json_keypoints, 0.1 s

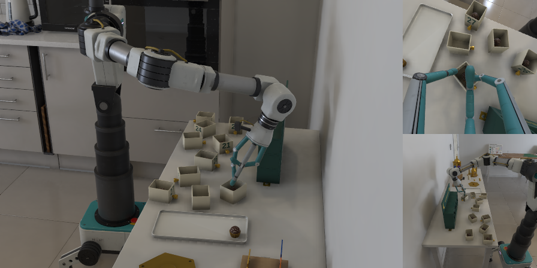R 529 -440 69, -41 -1 -91, 22 97 -11, 46, tips 0 -42 200, 3 2 198, 37 -21 137. Base. Camera 552 -1852 879, -9 90 -42, 100 10 0
{"arm": {"points": [578.0, -438.5, 178.9, 521.7, -471.7, 73.0, 535.9, -407.9, 65.9], "thumb": [0.0, -42.0, 199.5], "index": [2.9, 2.1, 198.1], "middle": [36.7, -20.9, 136.9]}, "base": [0.0, 0.0, 0.000]}

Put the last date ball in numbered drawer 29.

{"arm": {"points": [574.4, -471.5, 199.9, 526.6, -519.3, 95.4, 526.1, -454.1, 86.6], "thumb": [0.0, -41.7, 199.5], "index": [3.4, 2.1, 197.9], "middle": [36.7, -21.0, 137.0]}}
